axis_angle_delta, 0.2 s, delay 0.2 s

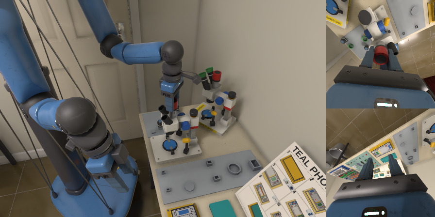R 396 -391 299, 32 0 -95, 0 100 0, 44. L 482 -28 258, 2 1 -100, -33 -95 -2, 37. Base. Camera 543 -684 801, -11 75 -65, 99 14 -1

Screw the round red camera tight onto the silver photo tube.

right position: 0.0 0.0 0.0
left position: 0.1 0.1 0.1; rotation: 0.01 -0.04 1.00 2.1; gripper: 5.2
base: 0.0 0.0 0.0
